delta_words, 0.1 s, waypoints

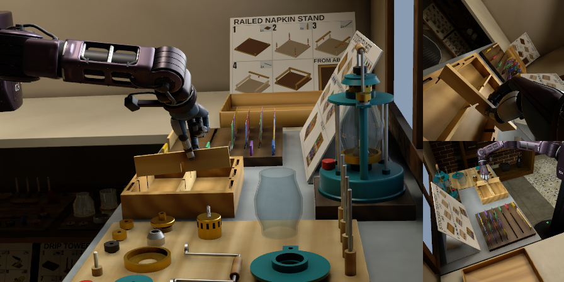R -59 341 1291, 16 99 0, 11 -2 99, 2, tips 13 31 104, 20 45 105, 5 46 105, -8 36 47, -18 35 43. Base. Camera 1263, -1 24 97, 100 6 0

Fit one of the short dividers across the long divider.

R right 1 down 4 away 1 tipaway 2 cw 1 close 2t500508498i499496498m500496498r500500500l500500500 B500500500
